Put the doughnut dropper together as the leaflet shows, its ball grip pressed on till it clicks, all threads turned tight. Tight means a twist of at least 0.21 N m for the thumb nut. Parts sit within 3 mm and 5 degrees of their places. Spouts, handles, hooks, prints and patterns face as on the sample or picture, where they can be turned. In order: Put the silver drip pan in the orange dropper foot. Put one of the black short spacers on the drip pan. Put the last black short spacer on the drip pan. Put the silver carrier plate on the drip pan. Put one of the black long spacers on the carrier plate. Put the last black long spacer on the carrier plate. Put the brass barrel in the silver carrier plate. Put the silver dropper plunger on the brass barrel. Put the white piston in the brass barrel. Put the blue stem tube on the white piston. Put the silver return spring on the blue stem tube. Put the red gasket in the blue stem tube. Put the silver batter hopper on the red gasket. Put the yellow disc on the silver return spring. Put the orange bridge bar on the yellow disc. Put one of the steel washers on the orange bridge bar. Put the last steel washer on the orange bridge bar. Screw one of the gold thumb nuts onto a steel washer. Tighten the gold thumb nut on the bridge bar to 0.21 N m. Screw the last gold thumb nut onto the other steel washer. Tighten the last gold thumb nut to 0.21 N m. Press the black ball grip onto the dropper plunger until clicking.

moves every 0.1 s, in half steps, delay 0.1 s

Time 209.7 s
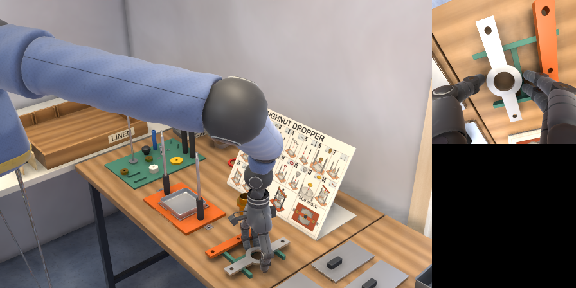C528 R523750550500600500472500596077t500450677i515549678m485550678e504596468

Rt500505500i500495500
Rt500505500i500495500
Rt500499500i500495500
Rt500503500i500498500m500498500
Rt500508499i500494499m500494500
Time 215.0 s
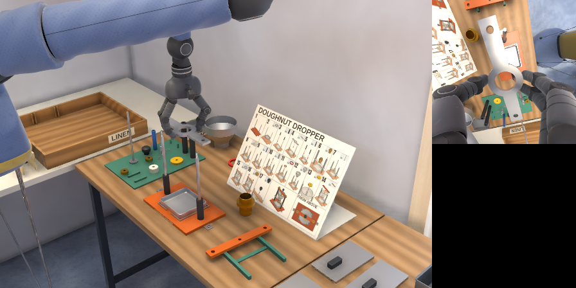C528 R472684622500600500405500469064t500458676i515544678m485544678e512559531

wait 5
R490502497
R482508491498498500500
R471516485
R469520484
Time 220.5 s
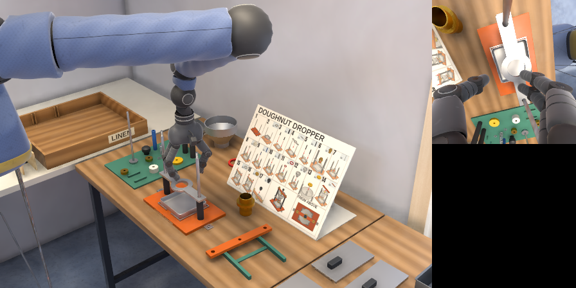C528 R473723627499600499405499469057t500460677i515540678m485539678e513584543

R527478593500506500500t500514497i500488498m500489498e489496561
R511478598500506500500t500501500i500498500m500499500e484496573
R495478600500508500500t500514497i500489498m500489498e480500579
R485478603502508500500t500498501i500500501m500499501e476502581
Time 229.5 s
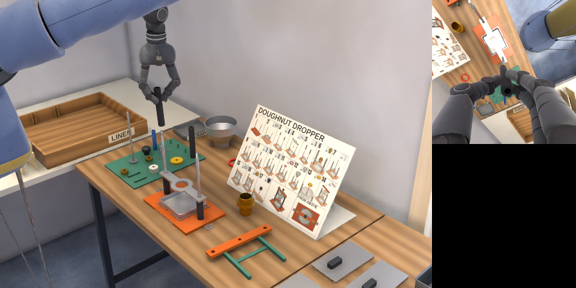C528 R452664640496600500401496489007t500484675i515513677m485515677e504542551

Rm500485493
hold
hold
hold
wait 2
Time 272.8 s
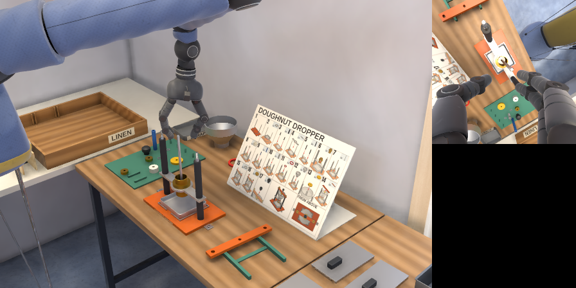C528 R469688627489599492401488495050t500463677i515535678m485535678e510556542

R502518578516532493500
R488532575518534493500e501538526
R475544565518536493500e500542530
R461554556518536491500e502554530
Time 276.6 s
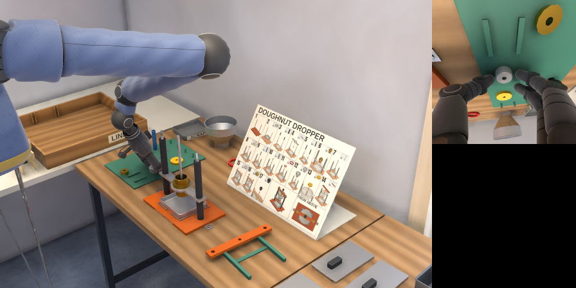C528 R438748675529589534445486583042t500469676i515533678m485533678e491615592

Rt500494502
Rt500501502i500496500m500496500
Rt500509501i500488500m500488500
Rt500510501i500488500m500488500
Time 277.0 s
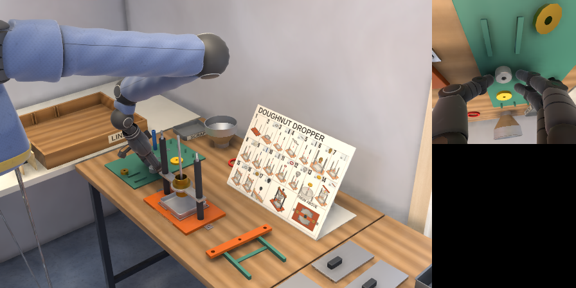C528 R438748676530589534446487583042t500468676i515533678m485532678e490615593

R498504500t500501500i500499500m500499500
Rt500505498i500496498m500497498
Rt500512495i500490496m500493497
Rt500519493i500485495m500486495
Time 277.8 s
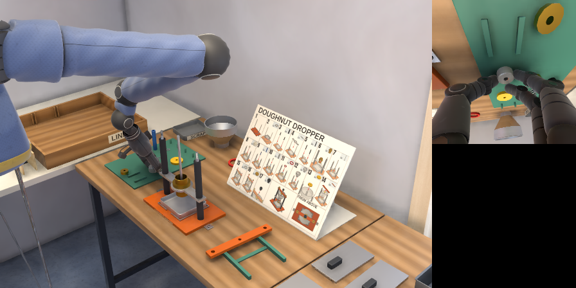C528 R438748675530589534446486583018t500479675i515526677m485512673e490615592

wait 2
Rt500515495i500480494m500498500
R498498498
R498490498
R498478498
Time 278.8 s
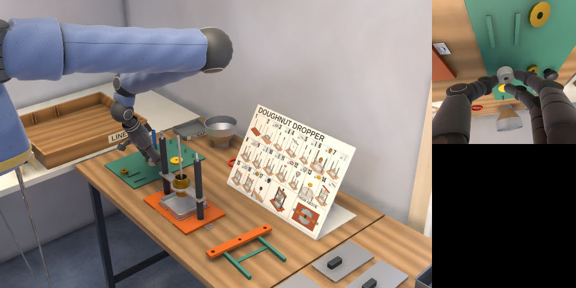C528 R439738674530589534449485584018t500479676i515527678m485511674e492610591

R519402475498522498500t500512496i500482495m500499500e508440504
R521398473498526498500t500514495i500481494m500498499e506434506
R523398471498526498500t500515494i500480493m500497499e506428504
R524400469498526498500t500516494i500478493m500496499e506426500
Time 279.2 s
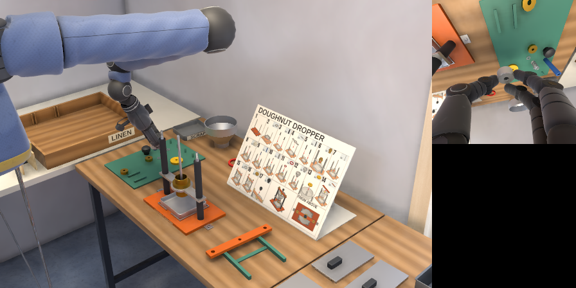C528 R443717669535589529463485592017t500479676i515527678m485511674e494597591

R526404465498528498500e508428496
R528406461498528498500e507422488
R532412452498526498500e507410480
R537420444498526498500e509394474
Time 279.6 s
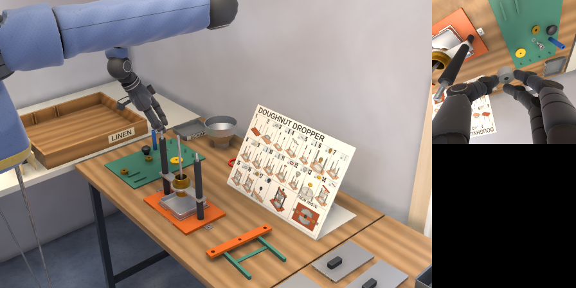C528 R449697661540589522480485597016t500480676i515527679m485508673e496581590

R538436430498524500500e498380470
R538438426498524500500e490354468
R536452418498524500500t500514495i500477492m500501500e480358471
R536456414498524500500e474362467
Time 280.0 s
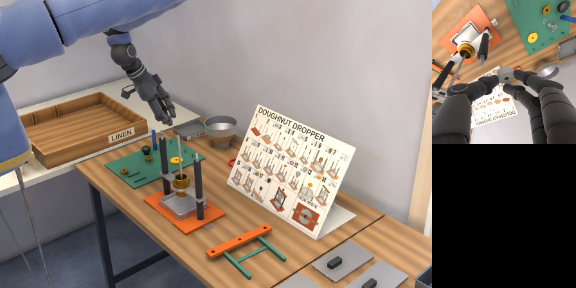C528 R458684646543589515497485599015t500480676i515527679m485508673e495554585

R537462408498524500500e489402450
R535470408498522500500e513452433
R532482418498520500500t500512496i500479493m500501501e525484435
R525492433498516500500t500510496i500480493m500502501e521498447
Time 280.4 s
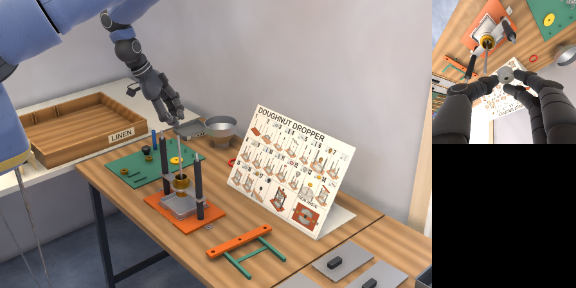C528 R465678626545589508513485598016t500479676i515527679m485509673e493533575

R516496453498512500500t500508498i500482495m500504502e516500461
R507498474t500503499i500486496m500507502
R499498488t500504499m500506502
R496498496498502498500i500488496
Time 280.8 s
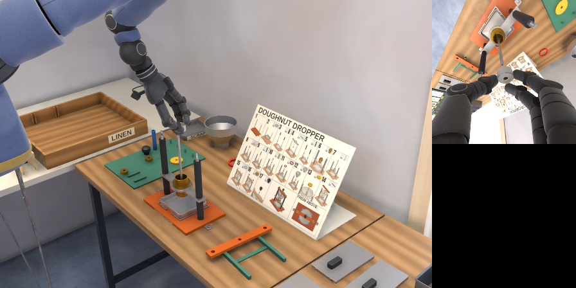C528 R469677617545589504520486597020t500477677i515526678m485513675e496532567

Rt500507498
Rt500508497
Ri500489497
hold
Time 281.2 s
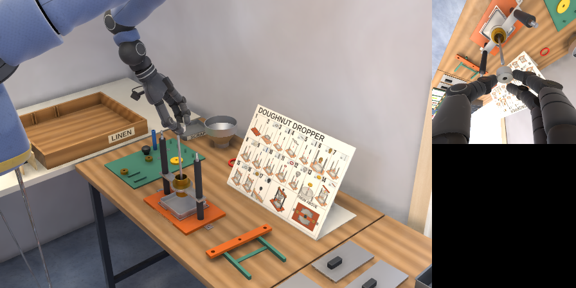C528 R469677617545589503520486597021t500477677i515525678m485516676e496532568

hold
hold
hold
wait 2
R490504501
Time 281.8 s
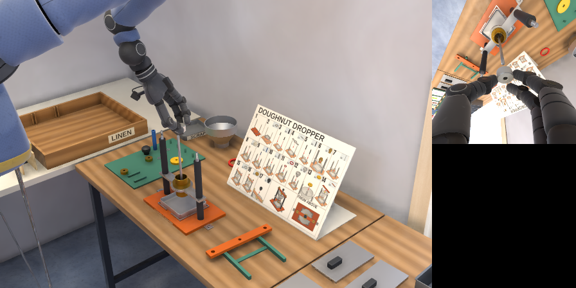C528 R469677617545589503520486597021t500477677i515526678m485516676e496532568

R484512501502500502500
R484518501
R490522501
R494528500
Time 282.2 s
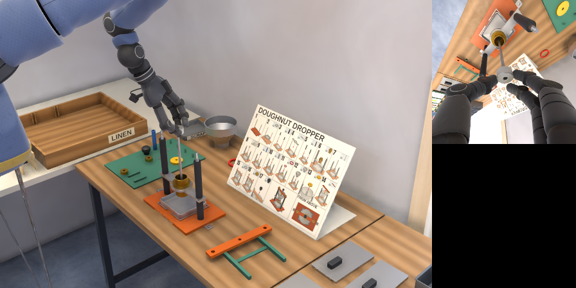C528 R467680617545589504521485597021t500477677i515526678m485516676e496534569

R496532500
R498542502
R496558500e509552518
R496578500e509568526
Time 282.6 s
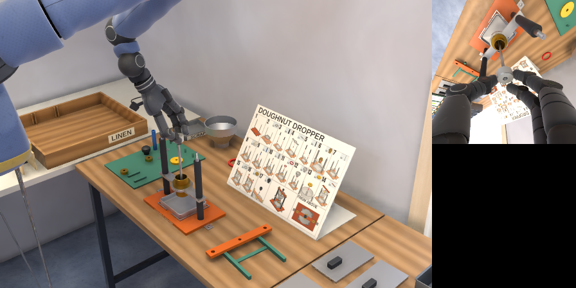C528 R467688617545589504521486597021t500477677i515526678m485516676e498541572

R496592500e509584528
R496594500t500509497i500486496m500498500e511586519
R496586498t500511496i500485495m500497499
R496564498t500513495i500483494m500495498
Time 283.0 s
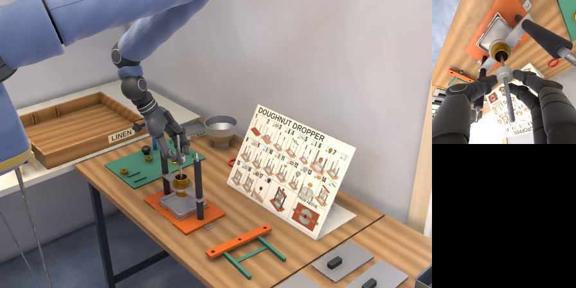C528 R467707617545589503521486597021t500477677i515526678m485516676e498557580

R496546498t500515494i500482494m500495498
R496532500t500517494i500480493m500495498
R496520500t500511496i500484495m500501500
R496508500t500506498i500487496m500505502
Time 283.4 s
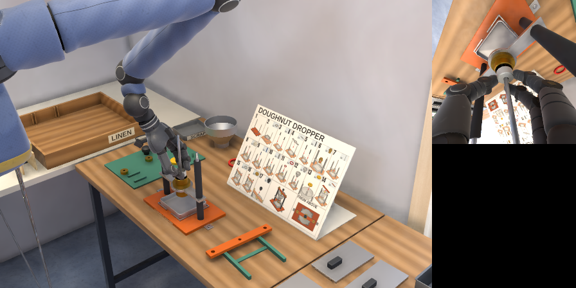C528 R467719617545589503521486597017t500478676i515526678m485510674e499568582

hold
hold
Rt500505498i500490497
Rt500502499i500497499m500499499
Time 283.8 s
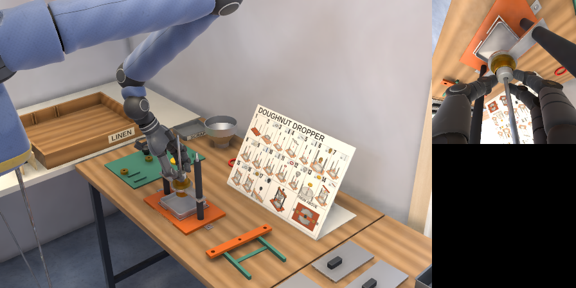C528 R467720617545589504521486597021t500477676i515526678m485515676e499569582

Rt500499500i500501500
Rt500498500i500502500m500501499
Rt500497500i500503500m500503500
Rt500496500i500504500m500505501
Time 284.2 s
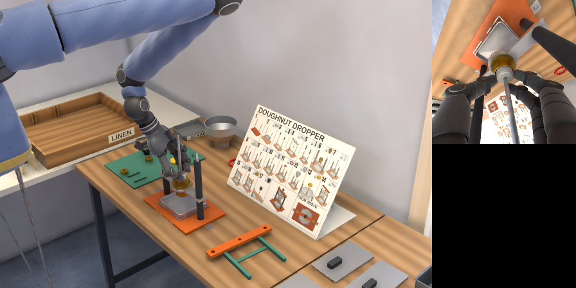C528 R467720617545589504521486597023t500475677i515527679m485514675e500569582

Rt500489500i500511500m500517502
Ri500507499m500517502
Rm500515502
Rt500497500
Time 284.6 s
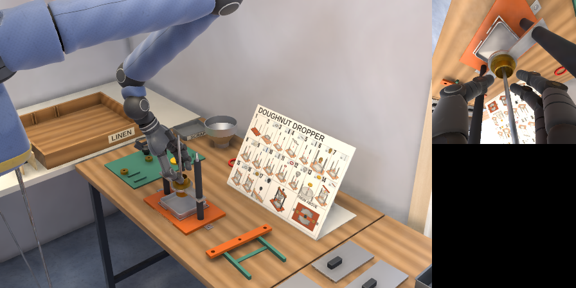C528 R467720617545589504521486597043t500466677i515535678m485527677e500569582

Rm500504501
hold
hold
R494492500
R490484501
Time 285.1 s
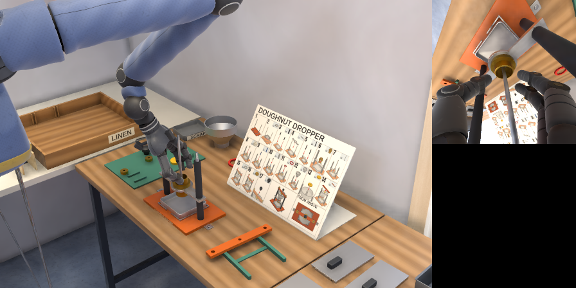C528 R467720617545589504521486597049t500463677i515536678m485535678e500569582

R486474499e496480502
R482470499
R484472499
R488480501
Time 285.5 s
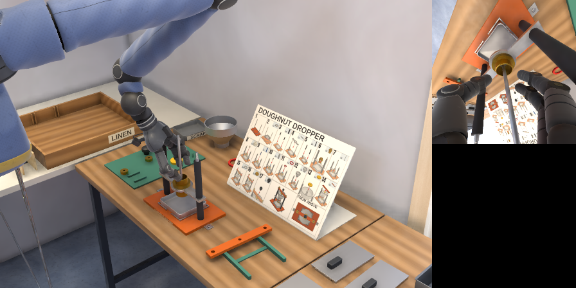C528 R465716617545589504520485597050t500463677i515536678m485535678e498565583

R492490498
hold
hold
hold
R498488502500498500500t500505500i500496500m500495500
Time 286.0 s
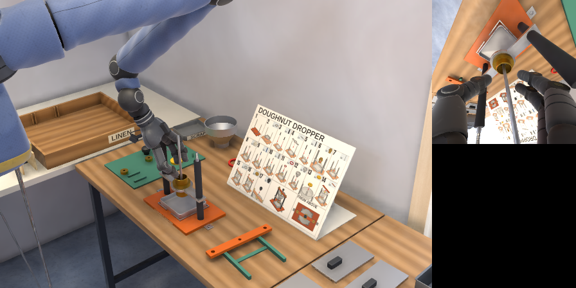C528 R464713617545589504521485597050t500463677i515536678m485535678e498564584

R498474502500498502500
R498452504500498506500t500505500m500495500
R496432508500498508500t500503500i500496500m500497500e513442447
R485414513501496510500t500501500i500500501m500499500e505426450
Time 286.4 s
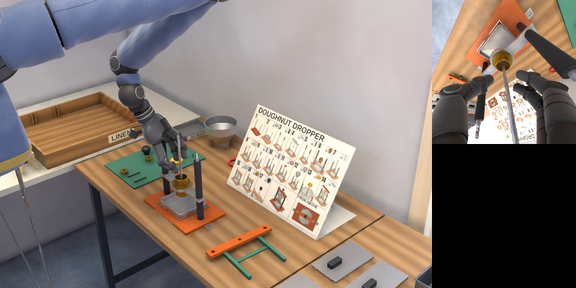C528 R464708618543590505520486597041t500468677i515533678m485530678e499559579

R471402520501496510500t500505499i500497500m500496499
R468408534501496512500t500501500m500499500
R473422551501496512500t500504499i500497499m500497499
R478446577499496512500t500499500i500498500m500501500e492468494
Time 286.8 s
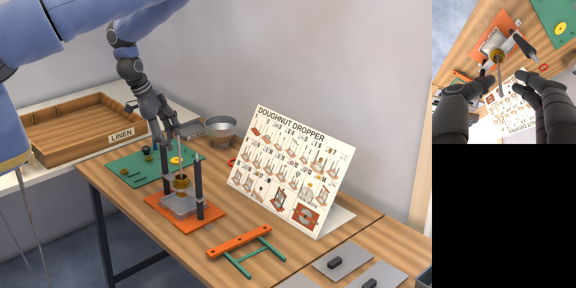C528 R459690622536593507518486597035t500471676i515530678m485528678e499543571

R479468597501496512500e489486517
R477490607501496512500e490508531
R477506607501494512500e490524539
R477524603503494512500e490538545
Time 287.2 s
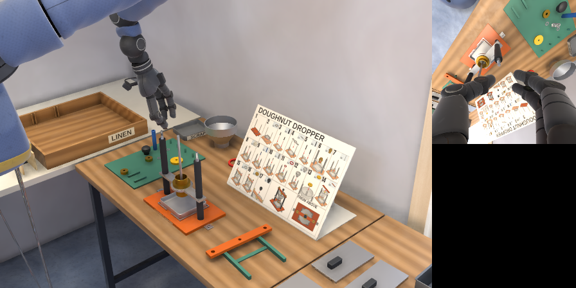C528 R455682641527596507516488598035t500471676i515528678m485528677e496539575

R477536597503496510500e492548548
R473548594503496510500e491560553
R473554592503496512500e489560551
R473556592503494512500e486560549
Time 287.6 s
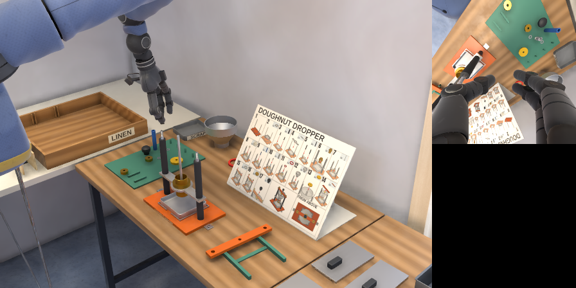C528 R451690662519598508514489598035t500471676i515528678m485528678e492548587

R475556589505494510500e484564549
R473558590505496510500e482568549
R473556590503496510500e477564551
R472558588503496510500e473564551
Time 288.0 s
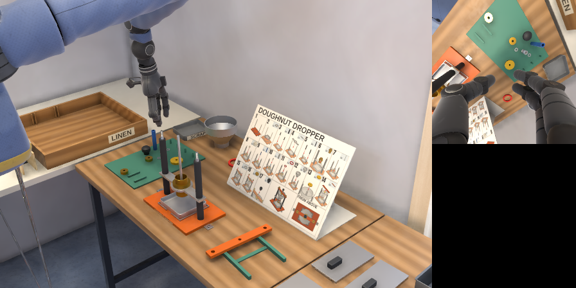C528 R446702682511599509511489599035t500471676i515528678m485528678e488560599

R473558590505496510500e470564550
R474558587503496510500e467564550
R474556585503496510500e463564550
R478548575502496508500
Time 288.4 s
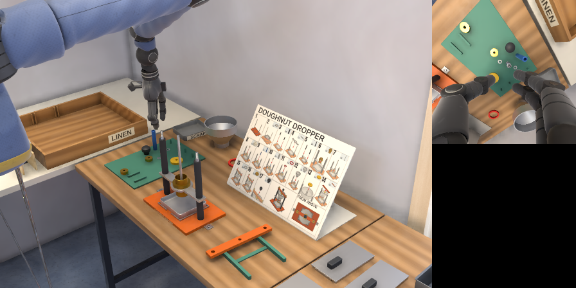C528 R440715701502599510509490599035t500471676i515528678m485528678e480573611

R481540563504496508500
R486526543
R491516524502500502500
R495504510
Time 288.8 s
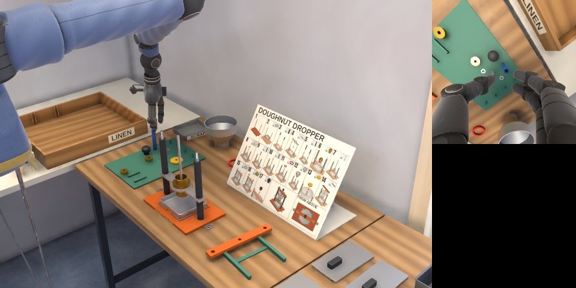C528 R437724715496599511507490599035t500471676i515528678m485528678e474583619

hold
hold
R498500500
hold
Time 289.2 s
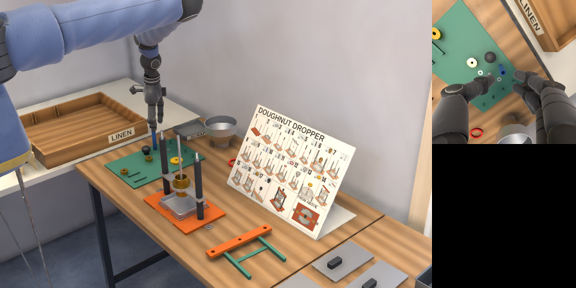C528 R436725716496599511507489599035t500471676i515528678m485528678e473584620

hold
hold
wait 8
R496506500t500504500i500496500m500496500
R494516500
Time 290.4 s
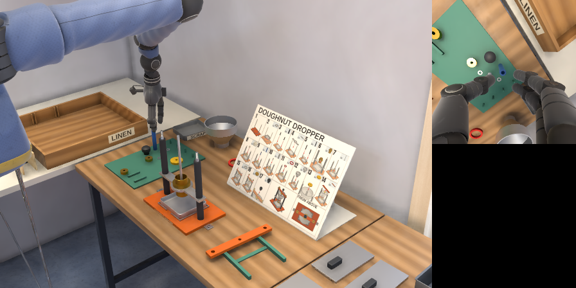C528 R437725716496599511507489599035t500471676i515528678m485528678e473584620

R494526500i500496500
R496532500i500499500m500499500e490524507
R496528500t500508498i500494499m500494499e490520507
R496518500t500501500i500499500m500499500
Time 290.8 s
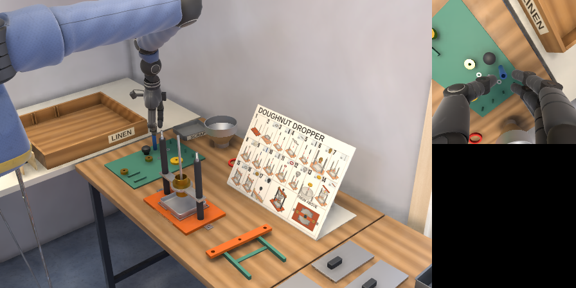C528 R436730717496599511507489599028t500475676i515524678m485525677e472588621

R496508498t500508498i500493498m500494499
Rt500497502i500501501m500501501
R498498500t500497501i500502501
hold
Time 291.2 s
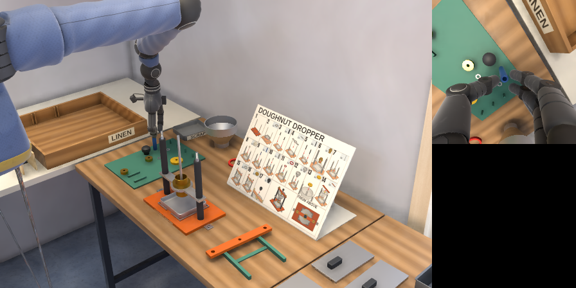C528 R436733716496599511507489599018t500480675i515520677m485521677e472589621

hold
hold
Rt500504500i500495500m500495500
hold
Rt500504500i500495500m500495500
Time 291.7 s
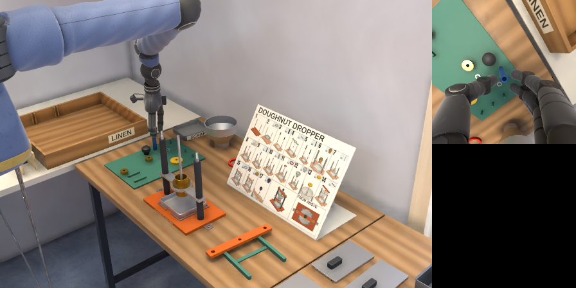C528 R436733717496599511507489599022t500477676i515521678m485521678e472589621

Rt500504500i500495500m500495500
Rt500504500i500495500m500495500
Rt500504500i500495500m500495500
Rt500504500i500494500m500495500
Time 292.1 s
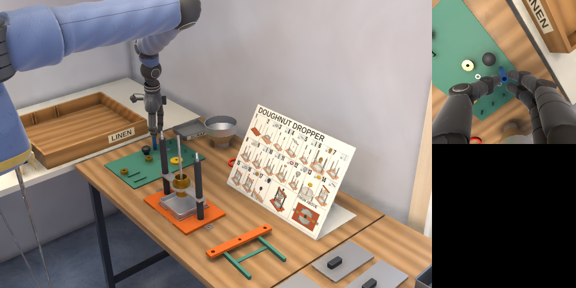C528 R436733717496599511507489599011t500482676i515515678m485515678e472589621

Rt500499500i500499500m500495500
Rt500499500m500495500
Rt500501500i500498499m500498500
Rt500510497i500491497m500495498
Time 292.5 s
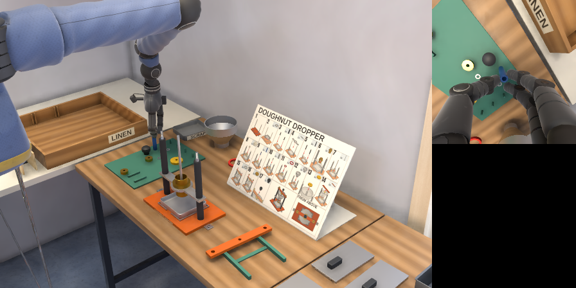C528 R436733717496599511507489599008t500482677i515514679m485509678e472589621

Rt500519492i500485494m500489494
Rt500524488i500480491m500484492
Rt500521489i500479490
Rt500519491i500476490
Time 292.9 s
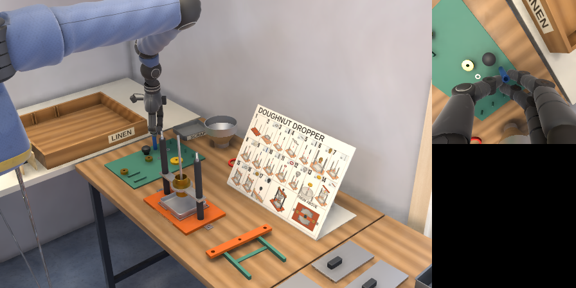C528 R436733717496599511507489599000t500488675i515515679m485500673e472589621

Rm500494497
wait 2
R498496500
hold
R498492500
R496482498
R498464496
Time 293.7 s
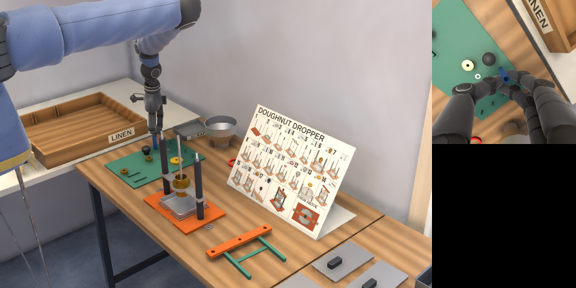C528 R436733717496599511507489599000t500488675i515515679m485499673e472589621

R501444490
R509430472e527452475
R519424447e544440454
R524426427i500475489e551440439
